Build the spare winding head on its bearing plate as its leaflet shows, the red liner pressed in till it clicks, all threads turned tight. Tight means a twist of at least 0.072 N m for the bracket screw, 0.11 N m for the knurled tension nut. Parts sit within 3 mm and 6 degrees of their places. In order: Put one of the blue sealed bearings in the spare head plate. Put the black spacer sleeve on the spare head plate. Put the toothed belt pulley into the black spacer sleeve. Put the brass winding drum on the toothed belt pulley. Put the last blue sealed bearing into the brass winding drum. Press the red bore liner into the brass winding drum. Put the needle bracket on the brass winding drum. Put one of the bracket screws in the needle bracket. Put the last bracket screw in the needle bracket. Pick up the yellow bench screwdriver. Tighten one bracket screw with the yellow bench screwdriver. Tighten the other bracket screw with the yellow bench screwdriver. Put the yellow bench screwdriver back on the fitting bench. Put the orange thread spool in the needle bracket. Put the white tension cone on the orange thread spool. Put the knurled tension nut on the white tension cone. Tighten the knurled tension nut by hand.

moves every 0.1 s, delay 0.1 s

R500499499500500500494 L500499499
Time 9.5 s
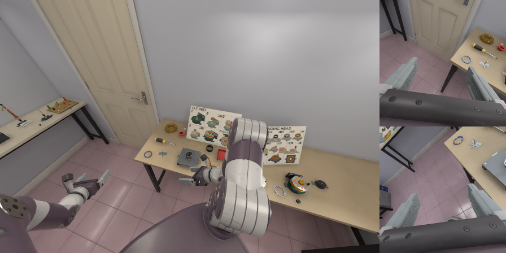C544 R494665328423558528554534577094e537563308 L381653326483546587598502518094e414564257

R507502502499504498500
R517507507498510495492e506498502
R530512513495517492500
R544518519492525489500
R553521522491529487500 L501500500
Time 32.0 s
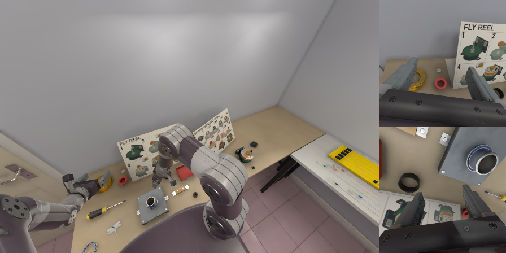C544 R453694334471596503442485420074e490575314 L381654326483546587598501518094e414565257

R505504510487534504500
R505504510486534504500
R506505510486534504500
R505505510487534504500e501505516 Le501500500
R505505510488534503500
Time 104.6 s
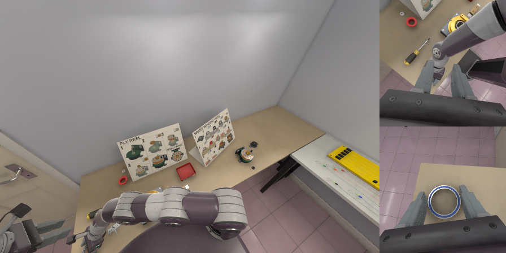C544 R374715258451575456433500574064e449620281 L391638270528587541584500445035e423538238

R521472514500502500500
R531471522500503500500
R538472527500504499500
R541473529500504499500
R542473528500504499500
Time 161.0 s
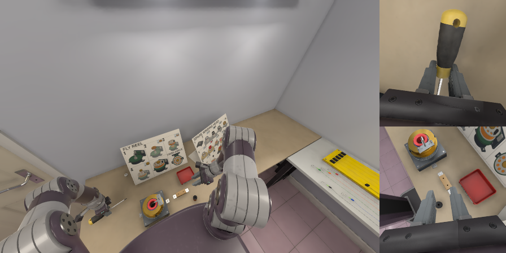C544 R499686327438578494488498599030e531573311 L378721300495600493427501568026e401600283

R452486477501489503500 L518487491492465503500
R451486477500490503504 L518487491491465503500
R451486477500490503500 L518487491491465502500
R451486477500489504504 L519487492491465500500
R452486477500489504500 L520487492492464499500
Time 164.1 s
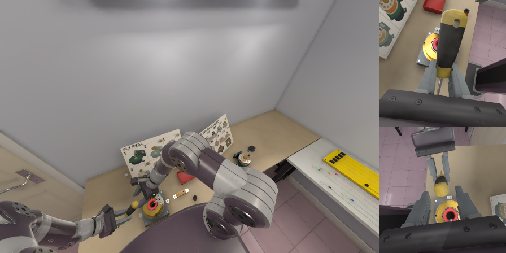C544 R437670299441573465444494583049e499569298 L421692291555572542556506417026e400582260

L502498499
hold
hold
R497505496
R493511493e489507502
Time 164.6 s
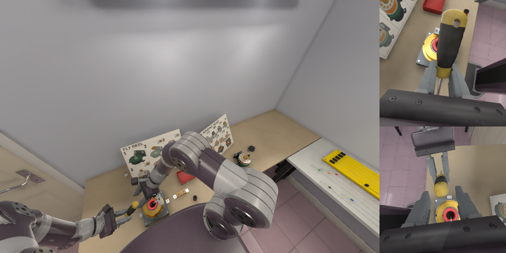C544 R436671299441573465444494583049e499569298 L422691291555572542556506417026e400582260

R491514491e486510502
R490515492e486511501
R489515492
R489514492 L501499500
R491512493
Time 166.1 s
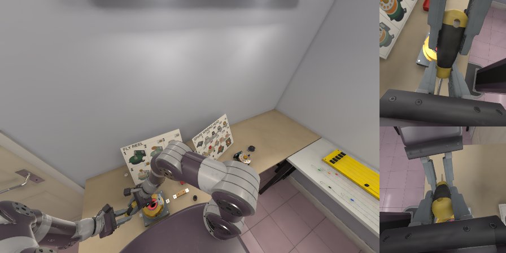C544 R428682293441573465444494583033e489578298 L422691291555572542556506417026e400582260

hold
hold
L501499499501500500524
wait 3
L499496498
L494489494
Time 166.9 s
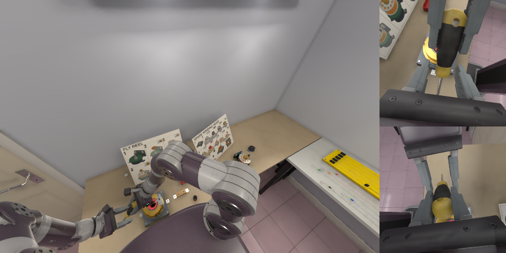C544 R428682293441573465444494583033e490578298 L422691291555572543556506417050e400582259

L487483489
R501499499 L482480486
L476486485
L467497485499500500500
R502496500503496499500 L466504486
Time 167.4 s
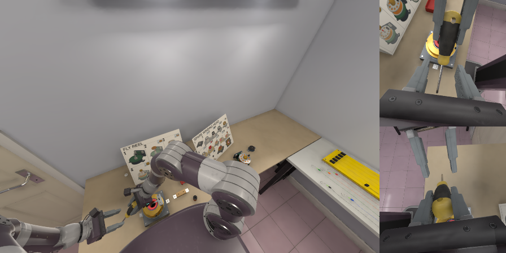C544 R428682293441573465444494583033e489578298 L412684285555572543556507418050e396577252

R502489500508489498500 L474506489
R503479499515479497500 L485505494
R505469500523469498500 L494502497
R505463501528462501500
R504462501529458506500
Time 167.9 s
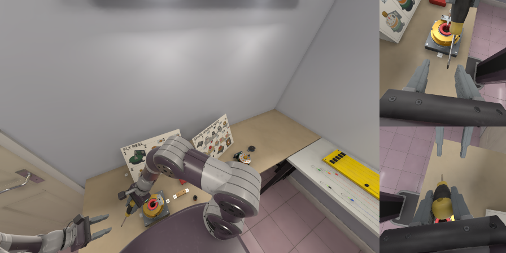C544 R429672293456584468419478554033e491565294 L402686281555572542556506417050e392580250

R503465502527456510500
R503468503524454511500
R505474505522454510500
R507480507521453509500
R510488509520452508500e505494501
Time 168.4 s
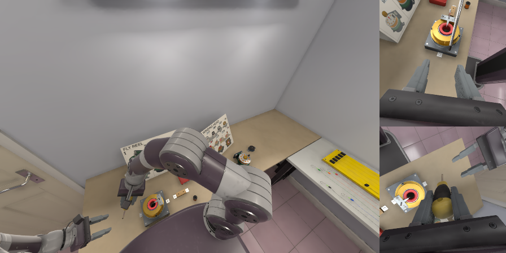C544 R431657296463590475416457467033e499556290 L402686281555572542556506417050e391580250

R512494512521452506500e503496502
R513498514521452505500
R514499515519451505500
R516499516517451504500
R516500516516451503500
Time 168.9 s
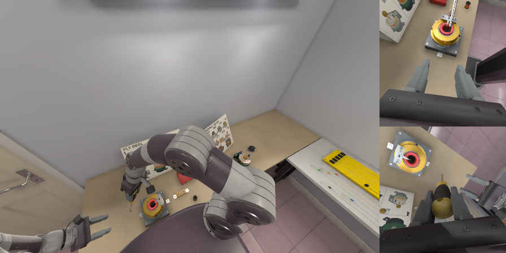C544 R437655302474594479482474405032e500556291 L402687281555572542556506417050e391580250

R516500516516450502500
R515500516516450502500
R515499516515449502500
R514499516514449503500
R515500516513449503500
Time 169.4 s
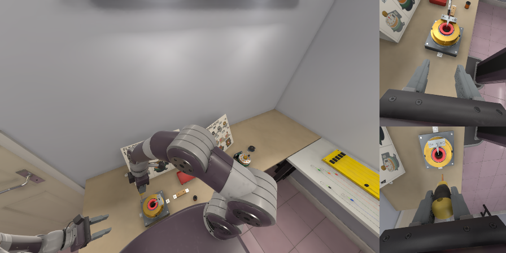C544 R444655311486598487566499425032e501557292 L402687281555572542556506417050e391580250

R515500516512449502500
R514504514511449499500
R511511512509449497500
R508521508508449496500
R505529504507451496500
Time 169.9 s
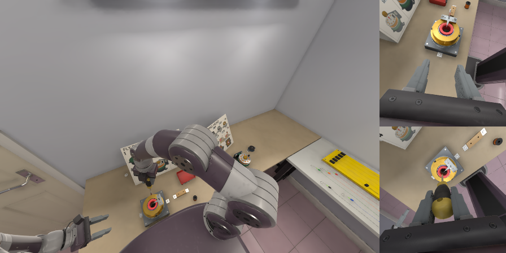C544 R450659318495600494599506509032e499559294 L401687281555572542556506417050e391580250

R503531502506461497500
R502526500504477499500
R502517499502490500500
R502507499
hold
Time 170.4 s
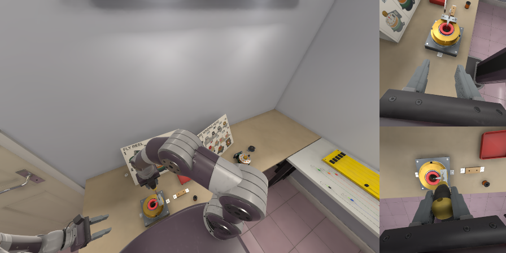C544 R451672319500600500583500555032e494564296 L402687281555572542556506417050e391580250

hold
hold
R501501501
R501502502
R502502503
R502502503
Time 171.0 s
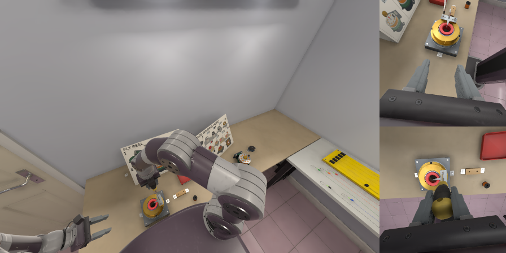C544 R451673320500600500584500555032e493565296 L402687281555572542556506417050e391580250

R502503502
R501504501
R501504500
R502504500
R502503500
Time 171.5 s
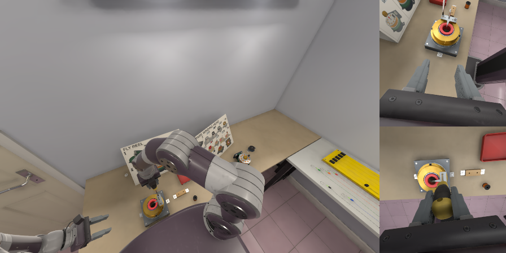C544 R451675321500600500584500555032e492566297 L402687281555572542556506417050e391580250

R502499500
hold
R501499500
hold
hold
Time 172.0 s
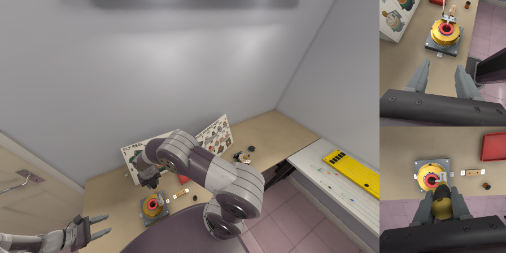C544 R451675321500600500584500555032e492566297 L402687281555572542556506417050e391580250

hold
R502500500
R502501500500504501500
R503501500500524501500
R503501500500546500500
R503501499500557500500
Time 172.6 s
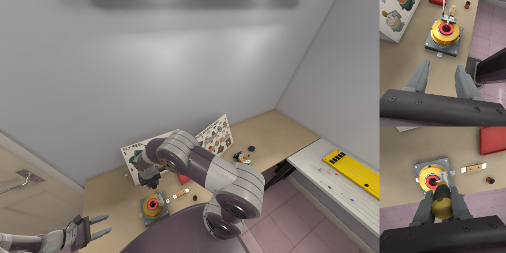C544 R451675321500600500597500524032e492566298 L402687281555572542556506417050e391580250

R504500499500559500500
R504500498500560500500
R503500498499559500500
R503500498499559500500
R502500498499559500500
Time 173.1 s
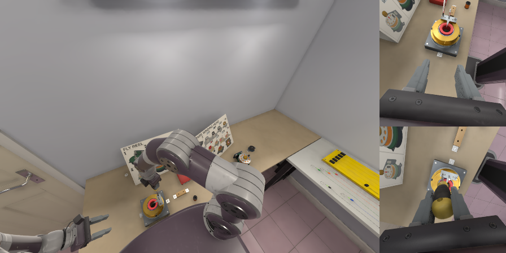C544 R452675320500600500567500426032e493565297 L402687281555572542556506417050e391580250

R501500497499559500500e501503498 Le499500500
R501500497499560500500
R501500498499560500500
R500500498499559501500
R500500498499559500500
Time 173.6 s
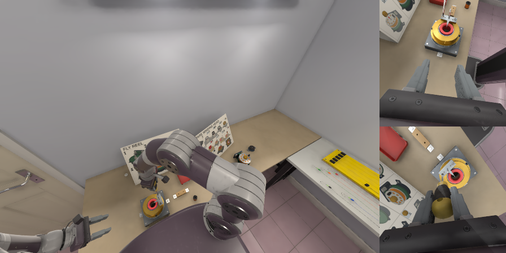C544 R452675319500600500466500406032e493565296 L402686281555572542556506417050e391579250

R499500498499559500500
R499500499499560500500
R500500499499560501500
R500500500499559501500
R499500501499559501500
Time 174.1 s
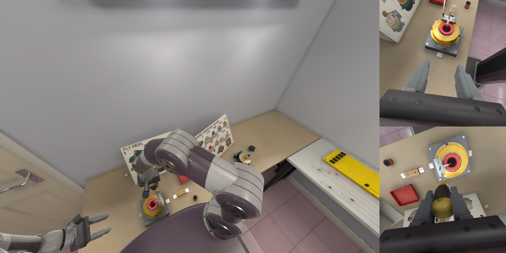C544 R451675318500600500401500486032e492565296 L402686281555572542556506417050e391579250

R499500501499559500500
R500500501499559500500
R500500501500560501500
R501500502500560501500
R501500502499559501500
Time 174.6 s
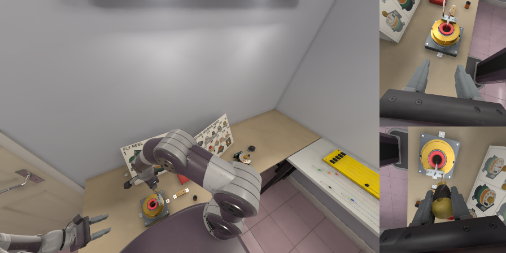C544 R450675319500600500442500581032e491565297 L402686281555572542556506417050e391579250

R502500502499559500500
R502500502499560500500
R503501501500556500500
R503500501500536500500
R502500500
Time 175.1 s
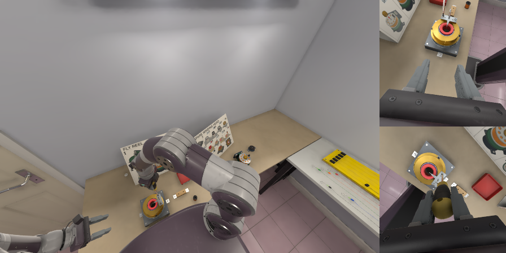C544 R450675320500600500532500595032e491565298 L402686281555572542556506417050e391579250

R502500500500502500500
hold
hold
R501496500500499500500
R501492499500494500500
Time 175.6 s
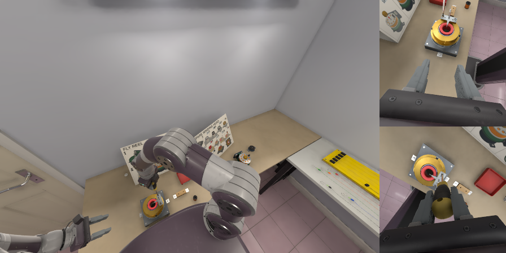C544 R451674320500600500534500594032e491564298 L402686281555572542556506417050e391579250

R501493499501475500500
R500496498501455500500
R500499497500445500500
R500499497500443500500
R502499498501441500500
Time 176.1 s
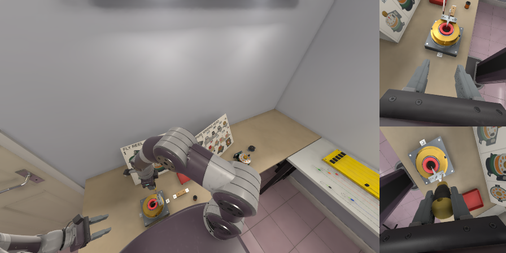C544 R450673319500600500459500591032e491563297 L402686281555572542556506417050e391579250

R502499498501441500500
R503500497500441500500
R503500497500441500500
R503499498500441500500
R503499499501441500500
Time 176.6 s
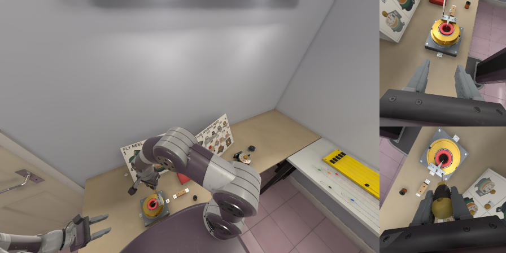C544 R451673318500600500400500508032e491563297 L402686281555572542556506417050e391579250

R504499499501441500500
R504499499501441500500
R504499500501441499500
R504499501501441499500
R503499501501440500500
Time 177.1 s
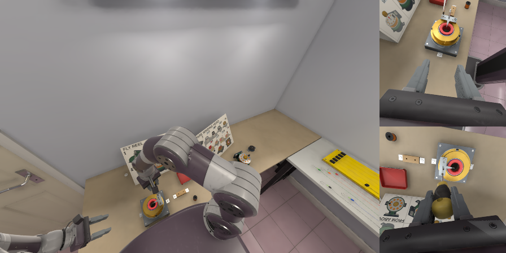C544 R452673318500600500446500416032e491562297 L402686281555572542556506417050e391579250

R503500501501441500500
R503500502501441500500
R503499502501441500500
R502499502501441500500
R501499502501441499500
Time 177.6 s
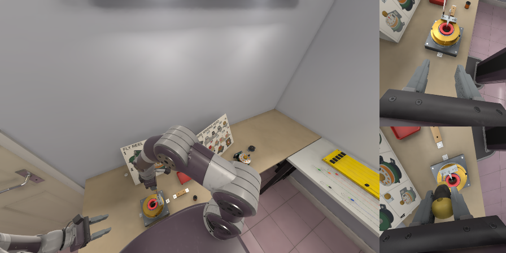C544 R452673319500600500549500413032e492562297 L402686281555572542556506417050e391579250

R501499502501441499500
R501500502501444500500
R501501501500464501500
R501502500
R501503500500498500500
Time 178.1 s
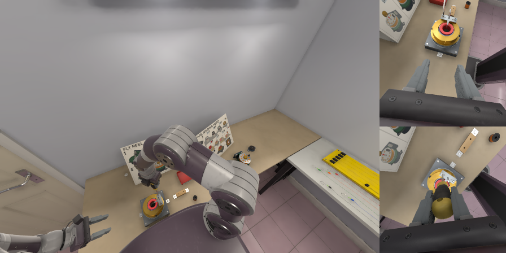C544 R452674320500600500595500469032e491562298 L402686281555572542556506417050e391579250

R501503499
R502503499
R502502499500504500500
R503502499500524500500
R503502498499546500500
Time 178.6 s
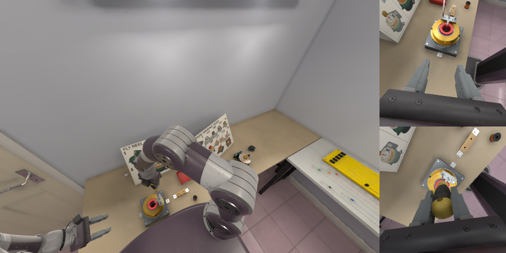C544 R452675320500600500590500457032e490563299 L402686281555572542556506417050e391579250

R503502498499557500500
R502502497499559500500
R502502497499560500500
R502502497499560500500
R501503498499560501500
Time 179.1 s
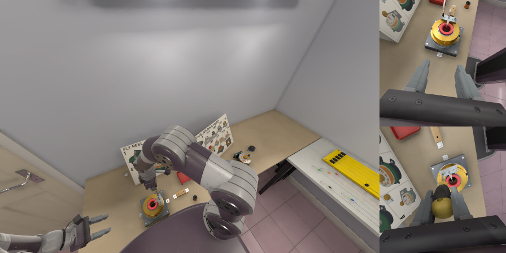C544 R452675319500600501507501400032e490562298 L402686281555572542556506417050e391579250

R500503498499560501500
R500502498499560500500
R500503499499560501500
R500503499499560501500
R499503500499560501500
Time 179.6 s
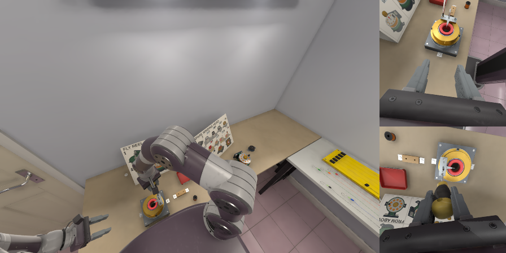C544 R451675319500600501416500447032e489562298 L402686281555572542556506417050e391579250

R499503500499560500500
R499503501499560501500
R500503501499560501500
R500503501500560501500
R500503501500560501500
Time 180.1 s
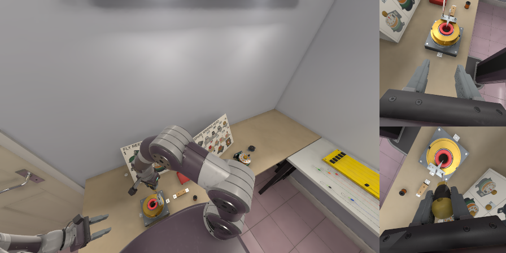C544 R450675319500600500413500549032e488563298 L402686281555572542556506417050e391579250

R501503502500560501500
R502503503499560501500
R502503503499560501500
R502503502500560500500
R503503502500557500500
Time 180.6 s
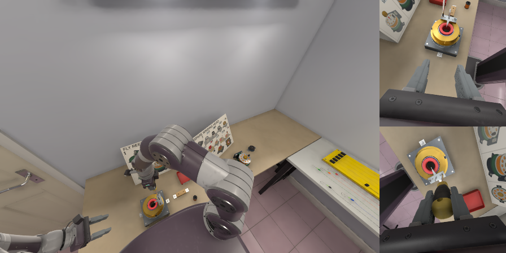C544 R450675320500600500502500600032e488563299 L402686281555572542556506417050e391579250

R503503501500537500500
hold
hold
R502503500500501500500
R502502500
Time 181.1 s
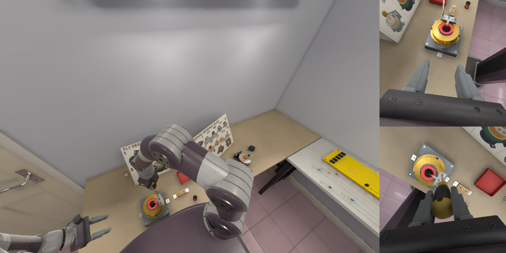C544 R450675320500600500533500594032e488563299 L402686281555572542556506417050e391579250

R502497500500500500500
R502493500501495500500
R501492499501476500500
R501496497500455500500
R501499497500445500500
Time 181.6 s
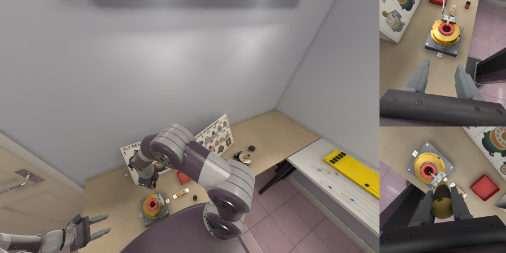C544 R450673320500600500500500600032e489561298 L402686281555572542556506417050e391579250

R501499497500442500500
R501499497501441500500
R502499497501441500500
R503500498500441500500
R503499498500441500500
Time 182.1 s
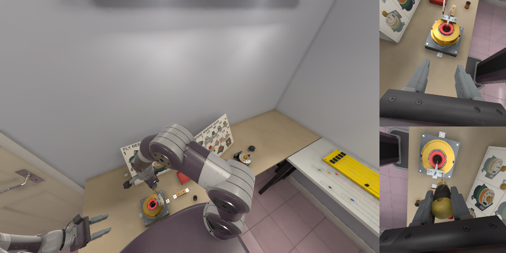C544 R450673319500600500412500548032e489561298 L402686281555572542556506417050e391579250

R503499498501441500500
R503499498501441500500
R504500499501441499500
R504500500501441499500
R504500500501441500500
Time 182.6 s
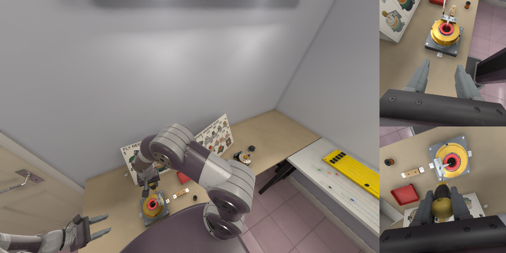C544 R451673318500600500416500446032e489561298 L402686281555572542556506417050e391579250

R504499500500441500500
R504499501501440500500
R503499502501441500500
R503500502501441499500
R502499502501441499500
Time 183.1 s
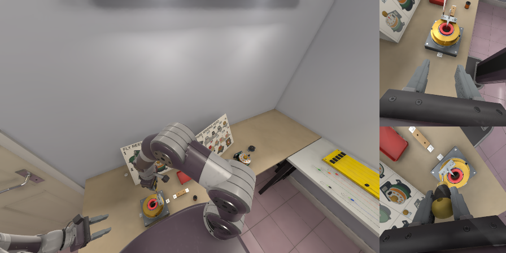C544 R452673319500600500508500400032e489560298 L402686281555572542556506417050e391579250

R502499502501441500500
R501499502501441500500
R501500502501441500500e502503500 Le499500500
R500500501501445500500
R500500501500464500500
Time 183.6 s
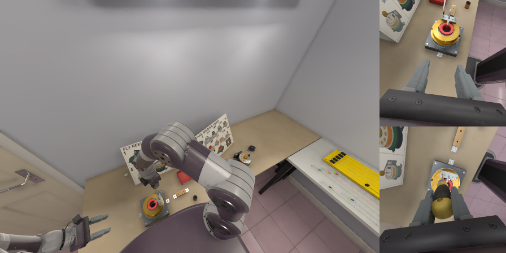C544 R452673320500600500591500458032e490560299 L402685281555572542556506417050e391578250

R501501500
R502503499500498501500
R502504499
R502503500500500500500
R502502500500504499500
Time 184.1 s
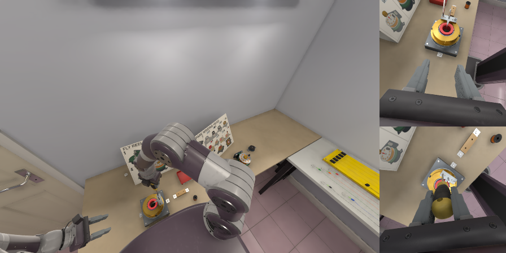C544 R452674320499600500595501470032e489561299 L402685281555572542556506417050e391578250

R503502499500524500500
R503502498500546500500
R503502497499557500500
R502502497499559500500
R502502497499560500500
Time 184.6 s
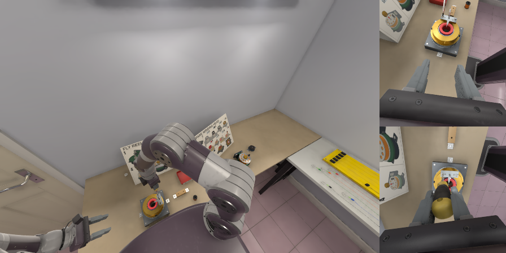C544 R452674320499600501548501413032e489561299 L402685281555572542556506417050e391578250

R501502498498560500500
R501502498498560500500
R500503498499560500500
R500503497499560501500
R500503498499560501500
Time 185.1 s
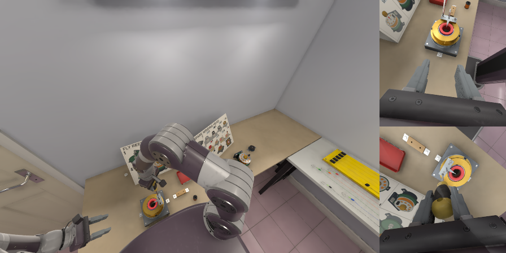C544 R452674319500600501445501416032e489561298 L402685281555572542556506417050e391578250

R499503499499560501500
R499503500499560501500
R499503500499560501500
R499503501499560501500
R499503501499560501500
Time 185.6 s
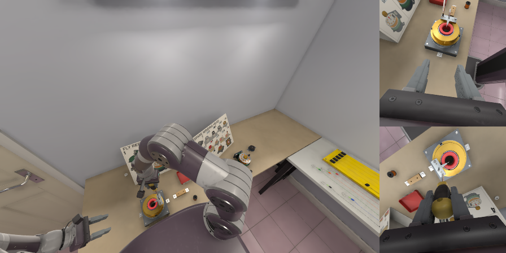C544 R451674319500600500400500508032e488561299 L402685281555572542556506417050e391578250

R500503502499560501500
R500503502500560501500
R501503502500560501500
R501503502500560501500
R502503502500560501500
